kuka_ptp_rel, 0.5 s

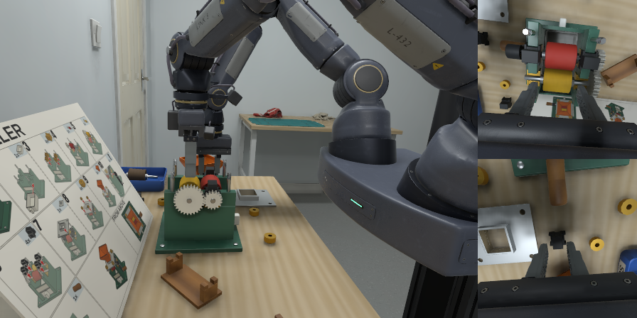R joints 11 42 0 109 -41 31 -64, 434 -259 59, 0 0 -100, 100 -1 0, 29. L joints -11 64 36 78 -54 69 -115, 486 -68 152, 0 0 -100, -1 100 0, 60. Torso joints 529. Base. Camera 490 553 345, -16 -95 -27, -99 15 6

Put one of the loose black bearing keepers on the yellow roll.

R: PTP_REL {A1 0.03, A2 3.78, A3 -1.59, A4 -0.97, A5 -1.54, A6 -3.08, A7 1.25}
R: GRIP(0.0)
L: PTP_REL {A1 6.23, A2 -12.79, A3 -0.18, A4 11.25, A5 5.07, A6 -1.14, A7 11.24}
